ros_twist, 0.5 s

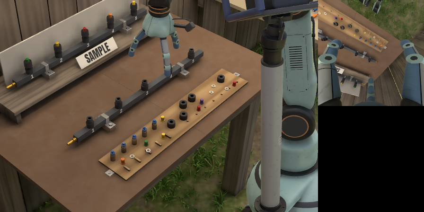R 351 174 1193, 0 0 -100, 0 100 0, 142, tips 0 -82 147, 71 41 147, -71 41 147. Base. Camera -494 1148 2109, 49 -57 -65, -75 -66 2

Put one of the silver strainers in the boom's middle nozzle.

twist: {linear: {x: 0.066, y: -0.080, z: -0.037}, angular: {x: 0.08, y: -0.27, z: -0.29}}
gripper: {position: 0.121}
thumb: {thumb_x: 0.000, thumb_y: 0.017, thumb_z: -0.001}
index: {index_x: -0.016, index_y: -0.009, index_z: 0.000}
middle: {middle_x: 0.016, middle_y: -0.009, middle_z: 0.000}
cmd_vel: {linear: {x: 0.001, y: 0.000}, angular: {z: 0.000}}
